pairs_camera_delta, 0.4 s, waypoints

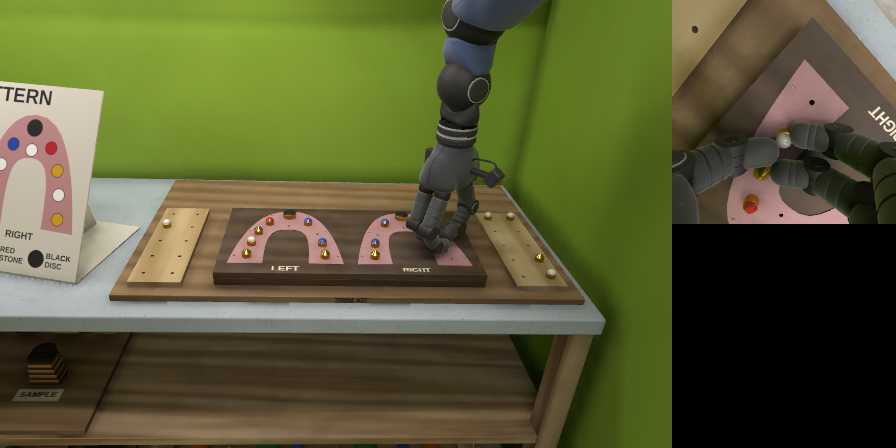R 176 31 896, -3 88 47, -74 29 -60, 0, tips 0 -16 159, 15 14 161, -15 0 154. Base. Camera 484, 4 -88 -47

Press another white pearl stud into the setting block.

position x=+2 y=-14 z=-9 rotation rx=+0.1 ry=+0.0 rz=+0.2 grip=+19 thumb thumb_x=+0 thumb_y=-11 thumb_z=+0 index index_x=+0 index_y=+11 index_z=+0 middle middle_x=+0 middle_y=+19 middle_z=+4 | base forward=+0 left=+0 turn_left=+0.0
